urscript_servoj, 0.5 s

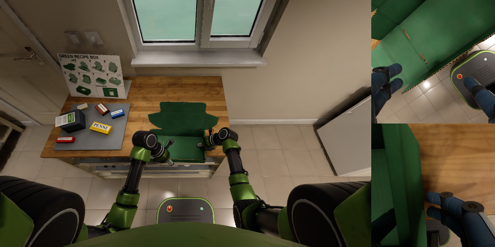R joints -3 -3 87 41 -77 83, 462 -134 850, 13 0 -99, 0 -100 0, 21, tips 0 -40 144, 12 -1 142, -12 -2 142. L joints -13 -15 119 31 -108 63, 372 112 968, 28 2 -96, -67 -71 -21, 87, tips 0 53 146, 12 -52 147, -12 -51 147. Torso joints 783. Base. Head 0 60. Camera 99 0 1772, 50 0 -87, 0 -100 0
servoj([-0.0464, -0.0610, 1.5183, 0.7130, -1.3507, 1.4427]) # right
rq_move(213) # right
set_thumb([0.000, -0.040, 0.144]) # right
set_index([0.012, -0.001, 0.142]) # right
set_middle([-0.012, -0.002, 0.142]) # right
servoj([-0.2223, -0.2580, 2.0687, 0.5330, -1.8905, 1.1030]) # left
rq_move(79) # left
set_thumb([0.000, 0.053, 0.146]) # left
set_index([0.012, -0.052, 0.147]) # left
set_middle([-0.012, -0.051, 0.147]) # left
set_torso([0.783])
set_base([0.000, 0.000, 0.0000])
set_head([-0.0012, 1.0456])

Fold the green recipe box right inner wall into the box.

servoj([-0.1514, -0.0546, 1.7324, 0.6723, -1.4693, 1.7187]) # right
rq_move(73) # right
set_thumb([0.000, -0.059, 0.145]) # right
set_index([0.012, 0.047, 0.147]) # right
set_middle([-0.012, 0.047, 0.147]) # right
servoj([0.0522, -0.2693, 2.0707, 0.5247, -1.9342, 1.1970]) # left
rq_move(134) # left
set_thumb([0.000, 0.035, 0.145]) # left
set_index([0.012, -0.036, 0.146]) # left
set_middle([-0.012, -0.035, 0.146]) # left
set_base([0.000, 0.000, -0.0001])
set_head([-0.0029, 1.0457])
